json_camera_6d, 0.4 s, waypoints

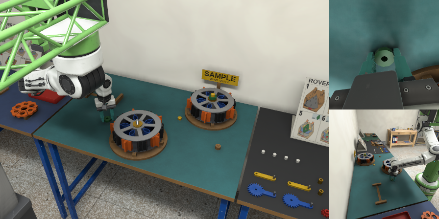R -297 45 1540, -1 80 60, 94 -20 27, 39. Base. Camera 984, 0 -80 -60
{"arm": {"position": [-0.297, 0.045, 1.540], "rotation": [-0.338, -0.568, 0.750, 0.941, -0.199, 0.273], "gripper": 0.039}, "base": [0.000, 0.000, 0.000]}

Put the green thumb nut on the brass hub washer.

{"arm": {"position": [-0.296, 0.031, 1.529], "rotation": [-0.338, -0.568, 0.750, 0.941, -0.199, 0.273], "gripper": 0.027}, "base": [0.000, 0.000, 0.000]}
